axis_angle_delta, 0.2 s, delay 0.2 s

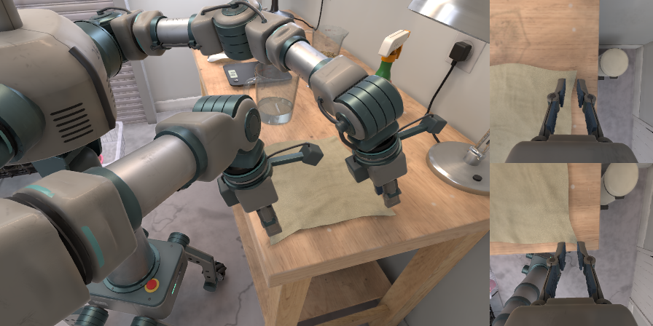R 482 -125 941, 27 12 -96, 40 -92 0, 20. L 686 -30 944, 41 18 -89, 38 -92 0, 20. Base. Camera 497 -423 1344, -14 73 -67, 98 18 -1

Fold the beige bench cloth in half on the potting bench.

right position: 0.4 0.4 -0.4; rotation: 0.16 -0.82 0.54 1.1
left position: 0.6 -0.1 -0.5; rotation: -0.17 -0.84 0.52 1.5
base: 0.0 0.0 0.0
